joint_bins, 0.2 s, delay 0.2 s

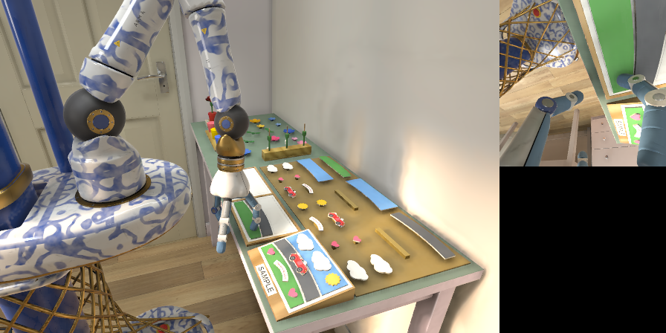R joints -18 31 -32 144 22 15 19, 298 -96 27, -12 -16 -98, 62 -78 5, 105, tips 0 -8 147, 53 31 146, -97 56 127. Torso joints 528. Base. Camera 190 -660 470, 25 86 -44, 96 -29 -3

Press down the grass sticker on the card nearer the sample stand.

97 122 118 131 128 138 149 189 128 128 128 128 128 129 128 128 128 128 128 128 128
